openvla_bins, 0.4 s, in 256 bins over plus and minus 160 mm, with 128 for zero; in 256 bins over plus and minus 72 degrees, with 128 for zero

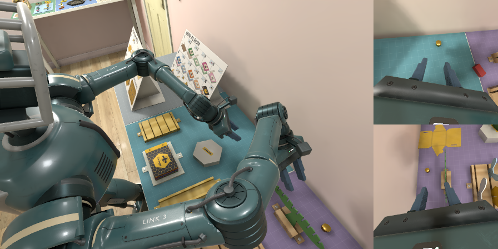R 308 161 571, 41 88 22, -83 46 -31, 42. L 190 32 772, 71 45 54, 3 75 -66, 42. Base. Camera 711, -7 -66 -75

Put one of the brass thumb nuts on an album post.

128 128 128 128 128 128 98 128 128 128 128 128 128 98 152 123 128
